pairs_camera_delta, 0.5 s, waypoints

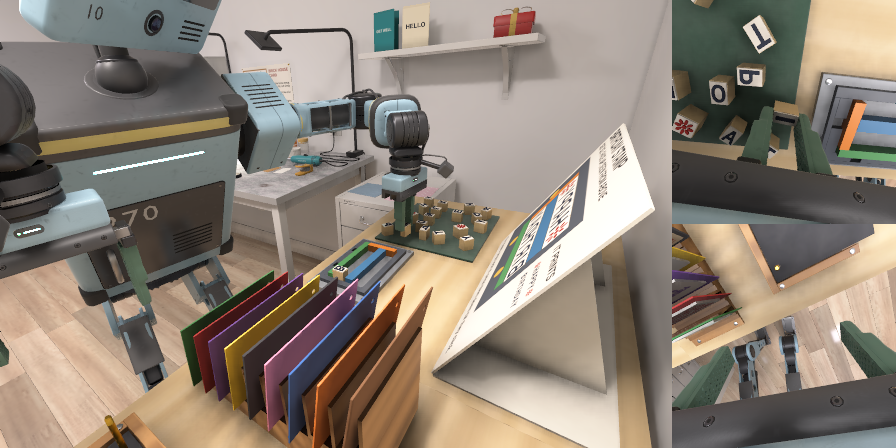R -263 96 329, 6 91 41, -74 32 -59, 110. L 156 -2 740, 6 91 41, -67 34 -65, 23. Base. Camera 366, -7 -91 -41

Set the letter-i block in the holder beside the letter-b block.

R: position x=+0 y=+0 z=+0 | L: position x=-82 y=+21 z=-80 rotation rx=+3.3 ry=+45.3 rz=+20.7 grip=-6 | base forward=+0 left=+0 turn_left=+0.0
